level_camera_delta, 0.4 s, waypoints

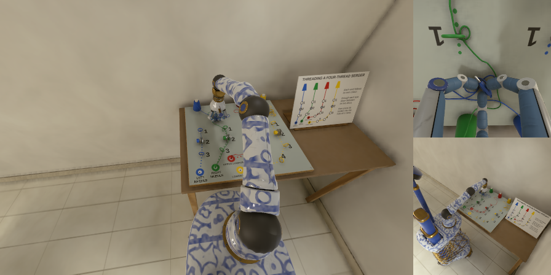R 63 659 677, -1 100 1, -93 -1 38, 18, tips 0 -17 133, 15 9 133, -15 9 133. Base. Head -6 51. Camera 1456, 0 78 62, 100 0 0

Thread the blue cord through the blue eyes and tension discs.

R497512502500500500499i500500500m500500500 B500500500 E501500
